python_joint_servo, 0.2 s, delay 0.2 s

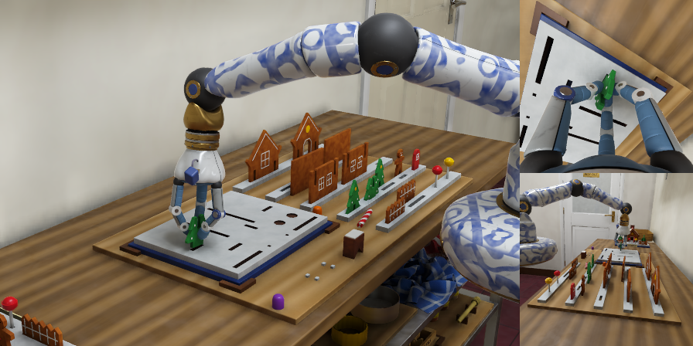R joints -30 65 -48 67 58 69 2, 657 108 846, 3 18 -98, 92 -40 -4, 2, tips 0 -13 145, 6 4 144, -6 5 144. Torso joints 514. Camera 314 1274 1397, 18 -92 -34, -98 -20 1
arm.servo_j([-0.516, 1.131, -0.835, 1.161, 1.010, 1.205, 0.030])
arm.gripper.move(0.002)
arm.move_thumb(0.000, -0.013, 0.145)
arm.move_index(0.006, 0.004, 0.144)
arm.move_middle(-0.006, 0.005, 0.144)
torso.move(0.514)

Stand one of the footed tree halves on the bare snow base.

arm.servo_j([-0.518, 1.155, -0.845, 1.147, 1.012, 1.203, 0.036])
arm.gripper.move(0.000)
arm.move_thumb(0.000, 0.002, 0.137)
arm.move_index(-0.010, -0.006, 0.132)
arm.move_middle(0.010, -0.006, 0.132)
